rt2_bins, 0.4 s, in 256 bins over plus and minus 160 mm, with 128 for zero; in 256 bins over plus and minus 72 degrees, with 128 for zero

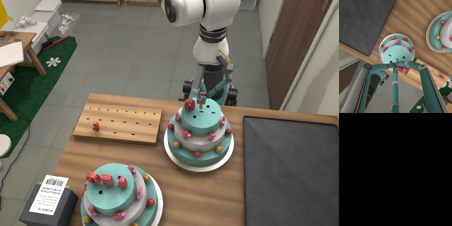R 655 53 1086, 0 0 -100, 12 -99 0, 4, tips 0 -5 198, 9 4 198, -9 5 199. Base. Camera 1144 103 1638, -58 -19 -79, -27 96 -4

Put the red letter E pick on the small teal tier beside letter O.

0 130 130 125 128 128 129 255 128 130 126 130 127 129 126 127 128 128 128 128
